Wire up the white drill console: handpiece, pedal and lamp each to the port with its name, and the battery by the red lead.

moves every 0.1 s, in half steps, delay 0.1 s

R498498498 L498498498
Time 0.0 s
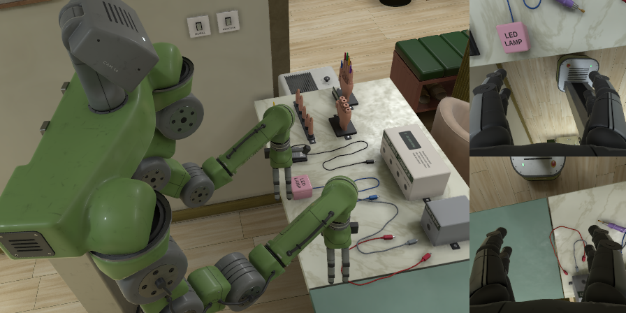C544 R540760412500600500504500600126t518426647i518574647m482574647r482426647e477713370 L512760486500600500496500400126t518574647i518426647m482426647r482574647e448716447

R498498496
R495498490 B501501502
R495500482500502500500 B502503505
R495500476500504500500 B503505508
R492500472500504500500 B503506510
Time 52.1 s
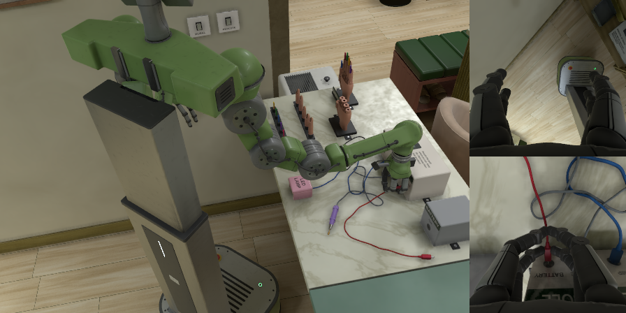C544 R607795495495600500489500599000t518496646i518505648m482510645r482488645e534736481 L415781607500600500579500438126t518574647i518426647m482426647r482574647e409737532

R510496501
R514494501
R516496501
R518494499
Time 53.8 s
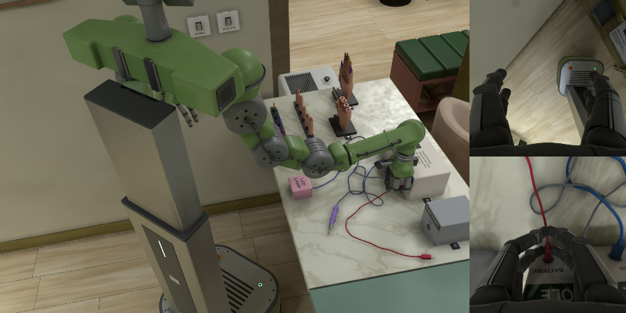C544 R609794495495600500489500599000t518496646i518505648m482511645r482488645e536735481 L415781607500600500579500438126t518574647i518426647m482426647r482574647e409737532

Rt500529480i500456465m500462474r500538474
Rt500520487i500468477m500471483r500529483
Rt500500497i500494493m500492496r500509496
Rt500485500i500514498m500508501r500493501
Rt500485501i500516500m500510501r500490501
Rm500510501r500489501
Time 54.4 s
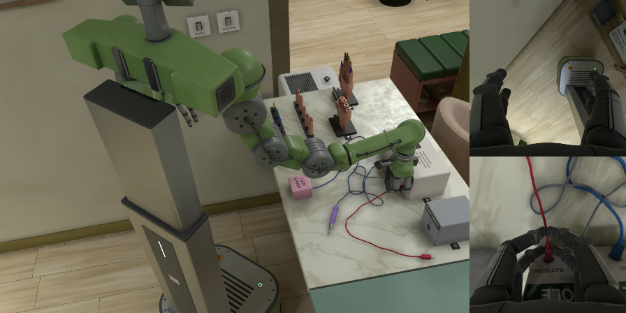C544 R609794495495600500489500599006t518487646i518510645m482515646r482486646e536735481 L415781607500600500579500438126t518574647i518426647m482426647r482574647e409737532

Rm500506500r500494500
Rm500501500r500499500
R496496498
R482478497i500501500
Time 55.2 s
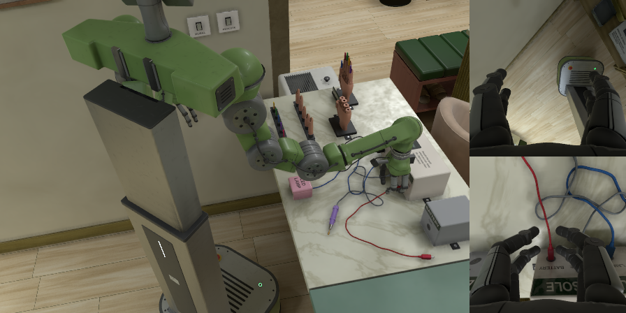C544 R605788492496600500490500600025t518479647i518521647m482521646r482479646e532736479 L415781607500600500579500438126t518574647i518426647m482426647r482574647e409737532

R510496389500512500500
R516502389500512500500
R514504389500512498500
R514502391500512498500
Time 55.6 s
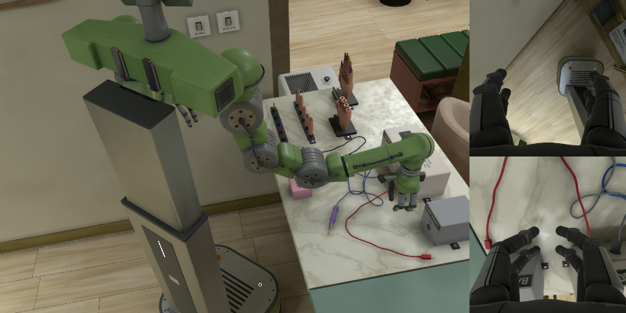C544 R606787469496600501498499600026t518479647i518521647m482521646r482479646e532736471 L415781607500600500579500438126t518574647i518426647m482426647r482574647e409737532

R514502391498512498500
R512510393498512498500
R510522397498512498500
R509528417500510498500
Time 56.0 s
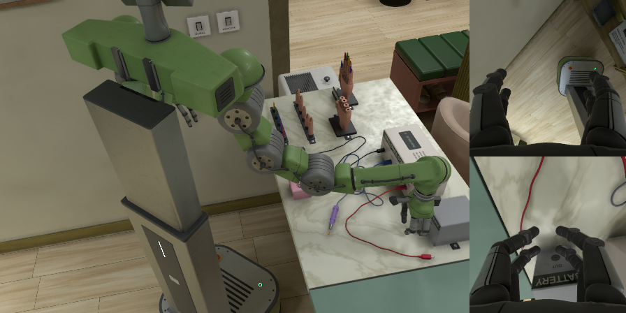C544 R609788447497600501507499600026t518479647i518521647m482521646r482479646e536734462 L415781607500600500579500438126t518574647i518426647m482426647r482574647e409737532

R507530442500508498500
R502524468
R501512484498502498500
R500502492
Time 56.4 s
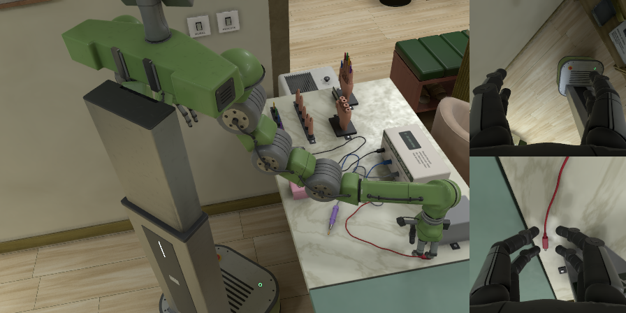C544 R611795433497600501513499599026t518479647i518521647m482521646r482479646e539732455 L415781607500600500579500438126t518574647i518426647m482426647r482574647e409737532

hold
hold
hold
R498520498500502500500
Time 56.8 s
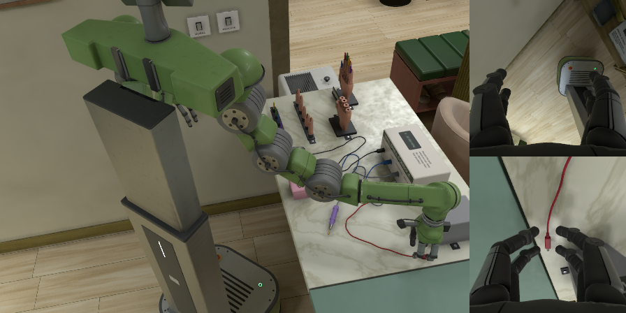C544 R611795433498600501513499599026t518479647i518521647m482521646r482479646e539732455 L415781607500600500579500438126t518574647i518426647m482426647r482574647e409737532

R498540498
R498542498500502500500
R498528498
R498514498
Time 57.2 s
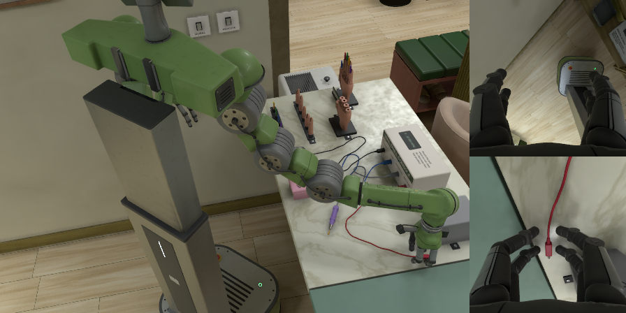C544 R612802432497600501514500599026t518479647i518521647m482521646r482479646e540732455 L415781607500600500579500438126t518574647i518426647m482426647r482574647e409737532

hold
R496500500
hold
Rt500504500i500497500m500498500r500502500
Rt500506500i500495500m500495500r500504500
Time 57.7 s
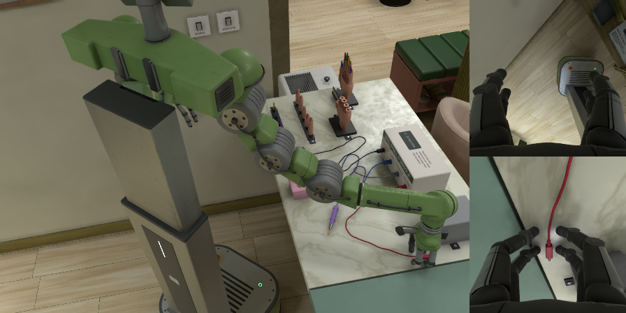C544 R611803432498600501514500599026t518479647i518521647m482521646r482479646e540733455 L415781607500600500579500438126t518574647i518426647m482426647r482574647e409737532

Rt500506500i500495500
Rt500506500i500495500m500495500r500504500
Rt500506500i500495500m500495500r500504500
Rt500506500i500495500m500495500r500504500
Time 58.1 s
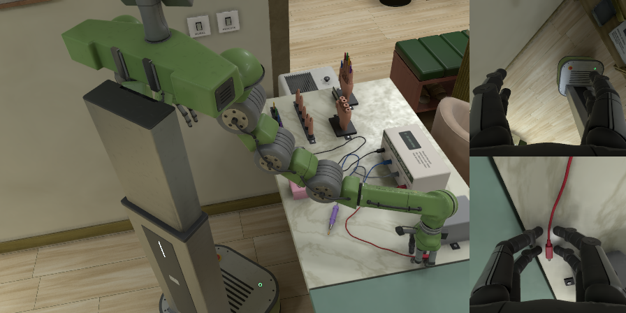C544 R611803432498600501514500599012t518487647i518515647m482516647r482483646e540733455 L415781607500600500579500438126t518574647i518426647m482426647r482574647e409737532

Rt500506500i500495500m500495500r500504500
Rt500506500i500495500m500495500r500504500
Rt500506500i500495500m500495500r500505500
Rt500506500i500494500m500499500r500499500
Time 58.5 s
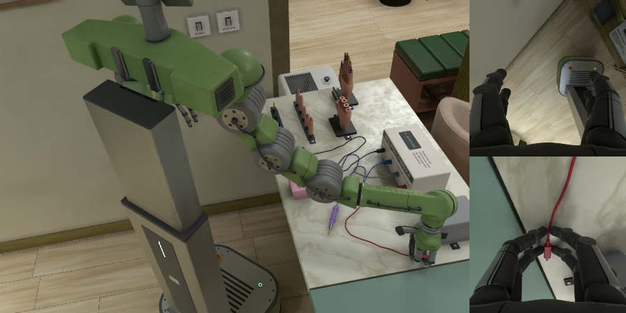C544 R611803432498600501514499599000t518494647i518510647m482513647r482486647e540733455 L415781607500600500579500438126t518574647i518426647m482426647r482574647e409737532

Rt500505499i500493499m500500499
Ri500492498r500499499
Ri500495498m500497499r500502499
Rt500515492i500479489m500481492r500519492
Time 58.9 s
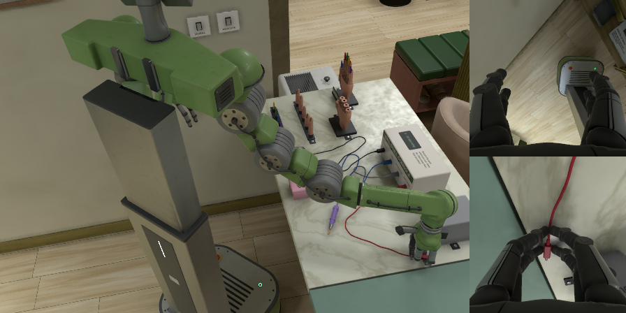C544 R611803432498600501514499599000t518496648i518510648m482513647r482485647e540733455 L415781607500600500579500438126t518574647i518426647m482426647r482574647e409737532

Rt500526484i500464477m500467481r500533482
Rt500533477i500455466m500459471r500541472
hold
Rt500530478i500457467r500540473
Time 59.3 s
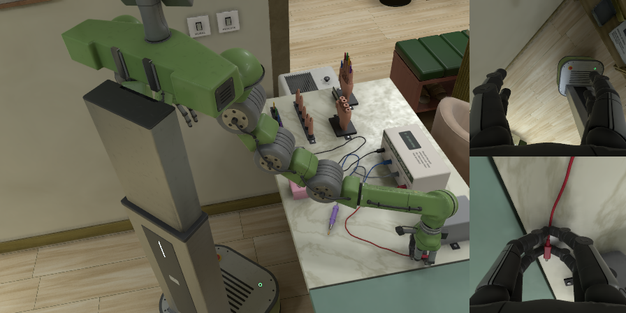C544 R611803432498600501515499599000t518499647i518508647m482510646r482488646e540733455 L415781607500600500579500438126t518574647i518426647m482426647r482574647e409737532

hold
hold
R496476502498496500500
R496450506498488500500
R493428520500478500500
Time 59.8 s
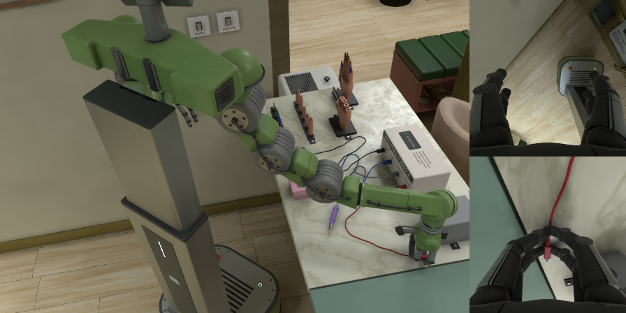C544 R611801432497600500512500599000t518499647i518508647m482510646r482488645e539733455 L415781607500600500579500438126t518574647i518426647m482426647r482574647e409737532

R486426539500470500500
R482450565500468500500
R478482581500468500500
R486510573502472500500
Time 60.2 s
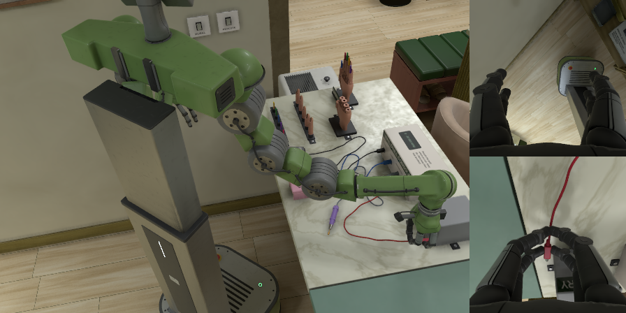C544 R609789440498600499495501600000t518499647i518508647m482510646r482488645e536733459 L415781607500600500579500438126t518574647i518426647m482426647r482574647e409737532

R495524548502478500500
R501526524
R502520508
R504510500500500500500
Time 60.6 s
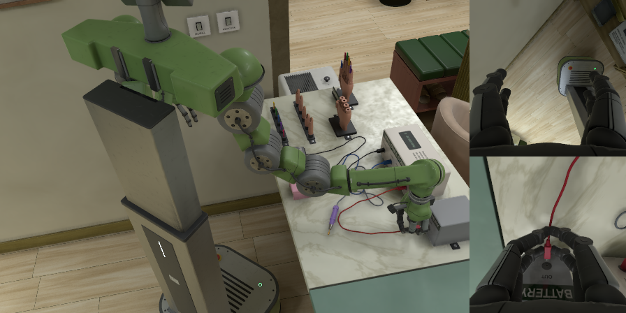C544 R608794451498600500480500598000t518499647i518508647m482510646r482488645e533736464 L415781607500600500579500438126t518574647i518426647m482426647r482574647e409737532

R500504500
hold
hold
hold
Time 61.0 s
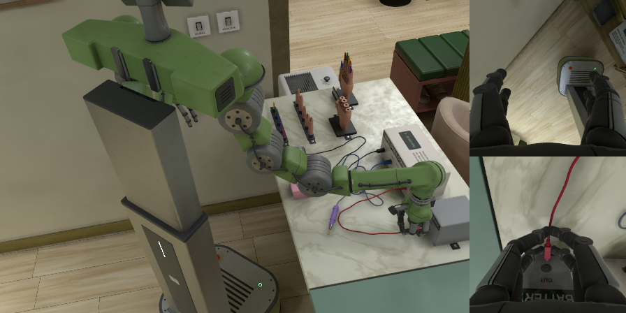C544 R609795451498600499480500598000t518499647i518508647m482510646r482488645e534736464 L415781607500600500579500438126t518574647i518426647m482426647r482574647e409737532

hold
R508498500500506500500
R516496501500510500500
R518496503500508500500
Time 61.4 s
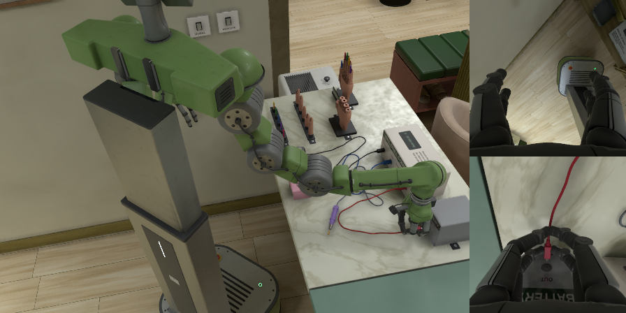C544 R610795451497600499482500598000t518499647i518508647m482510646r482488645e535736464 L415781607500600500579500438126t518574647i518426647m482426647r482574647e409737532

R514498501
R510498499
R510496499
R510494501
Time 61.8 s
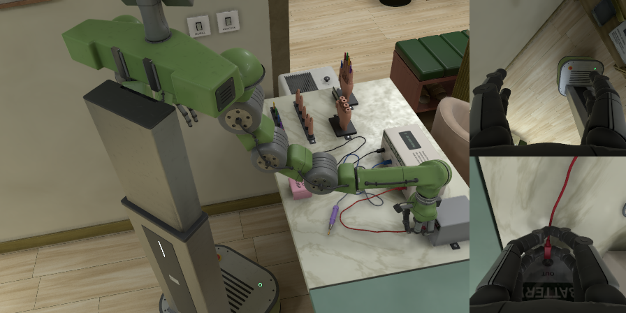C544 R613795452497600499485500599000t518499647i518508647m482510646r482488645e538734464 L415781607500600500579500438126t518574647i518426647m482426647r482574647e409737532

R510496501
R514494501
R518494501
R522494501
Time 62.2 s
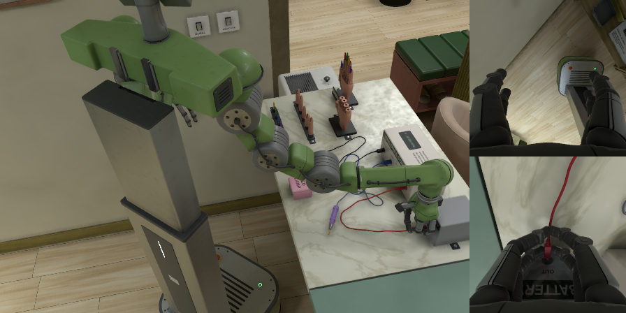C544 R614795452497600500485500599000t518499647i518508647m482511646r482488645e540732464 L414781607500600500579500438126t518574647i518426647m482426647r482574647e409737532

R522494501
hold
hold
R512494499500500496500
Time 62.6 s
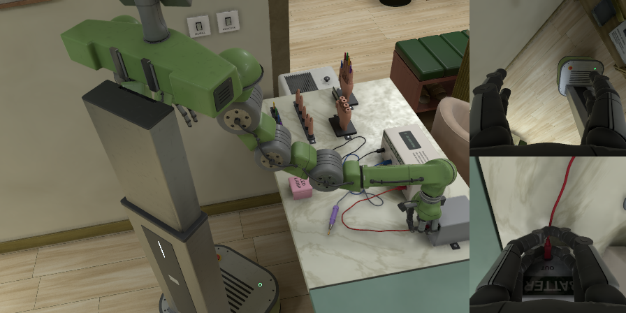C544 R616795452496600500485500599000t518499647i518508647m482511646r482488645e542731464 L414781607500600500579500438126t518574647i518426647m482426647r482574647e409737532

hold
hold
R508494500
R502496498
R498496498
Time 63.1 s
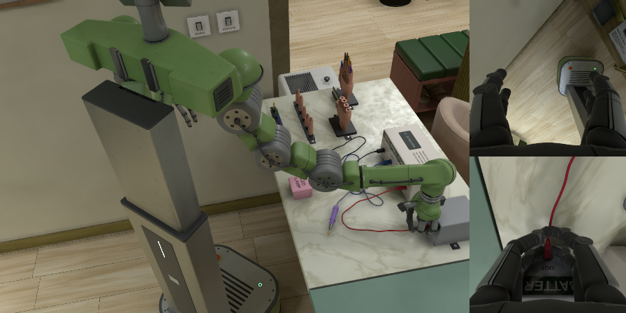C544 R616795452497600500485500599000t518499647i518508647m482510646r482488645e542731464 L414781607500600500579500438126t518574647i518426647m482426647r482574647e409737532

R494498498
R494498498
hold
hold
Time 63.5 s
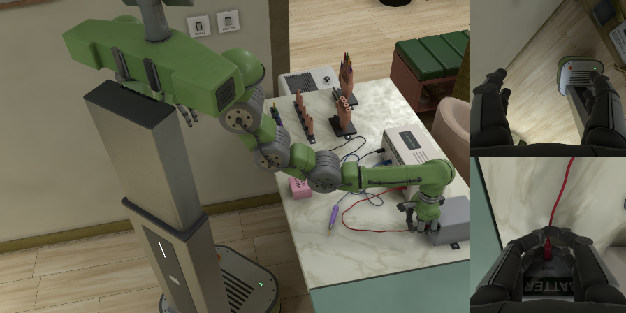C544 R615795452498600500484500599000t518499647i518508647m482511646r482488645e540732464 L415781607500600500579500438126t518574647i518426647m482426647r482574647e409737532

hold
Rt500530479i500457468m500460472r500539474
Rt500518486i500469479m500471482r500528483
Rt500495497i500494494m500494496r500506496
R494498498t500483499i500515499m500512500r500489501
Rt500477501i500519500m500515501r500486501
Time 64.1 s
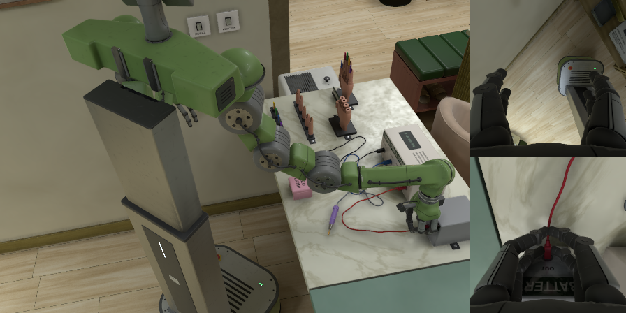C544 R615795452498600500484500599000t518495645i518506645m482512646r482487645e540732464 L415781607500600500579500438126t518574647i518426647m482426647r482574647e409737532

Rt500481502i500519502m500516501r500485502
Rt500492501i500509501m500507501r500493501
Ri500502500r500499500
R496494500m500499500
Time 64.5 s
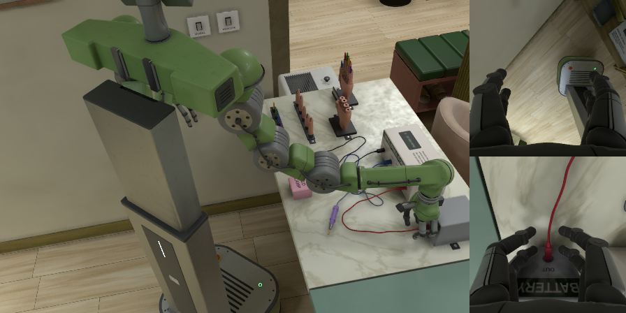C544 R615795452498600500485500599035t518474647i518526646m482526647r482474647e540733464 L415781607500600500579500438126t518574647i518426647m482426647r482574647e409737532

R486478499
R472458496m500499500
R452440495500500498500
R438432493
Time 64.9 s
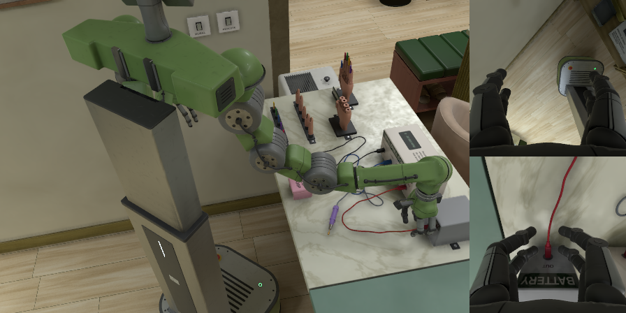C544 R610788451499600499485500599035t518475647i518525646m482525647r482475646e535734464 L415781607500600500579500438126t518574647i518426647m482426647r482574647e409737532

R425434492502500498500
R423440490
R435454492
R454466495
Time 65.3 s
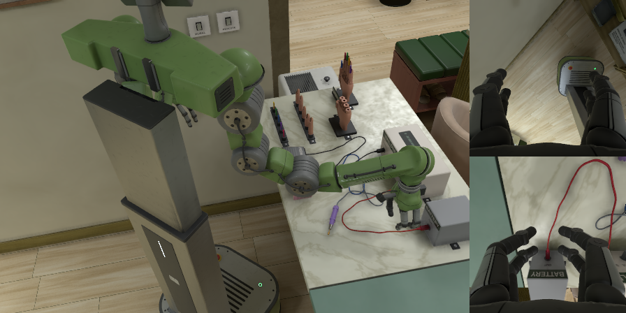C544 R597776450501600500485500599035t518475647i518525646m482525647r482475646e525736464 L415781607500600500579500438126t518574647i518426647m482426647r482574647e409737532

R474484497500500502500e478484501 Le500502500
R490494499
hold
hold
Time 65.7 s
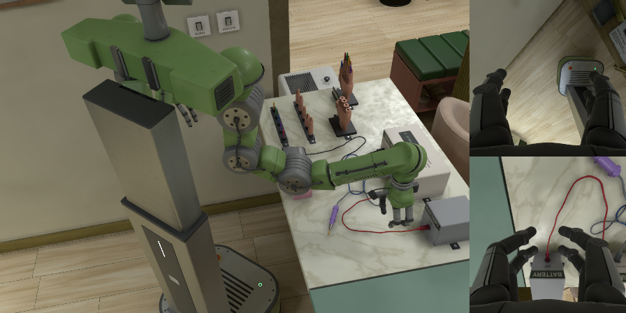C544 R592773449500600500485500599035t518475647i518525646m482525647r482475646e520733465 L415781607500600500579500438126t518574647i518426647m482426647r482574647e409737532

hold
hold
hold
hold
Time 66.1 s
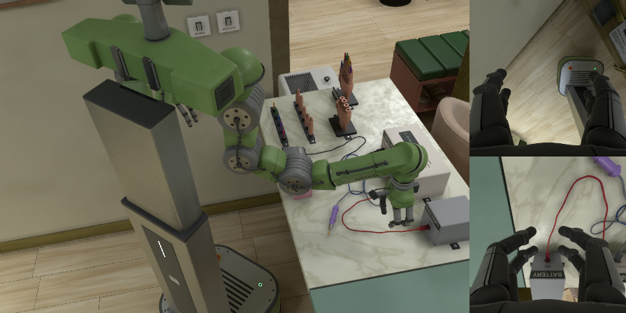C544 R593773449500600500485500599035t518475647i518525646m482525647r482475646e520733465 L415781607500600500579500438126t518574647i518426647m482426647r482574647e409737532

hold
hold
hold
hold
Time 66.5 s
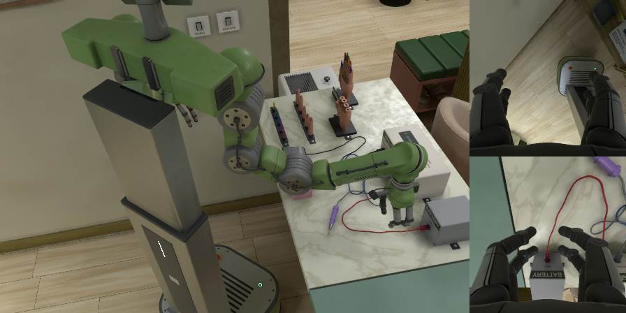C544 R593773449500600500485500599035t518475647i518525646m482525647r482475646e520733464 L415781607500600500579500438126t518574647i518426647m482426647r482574647e409737532

done
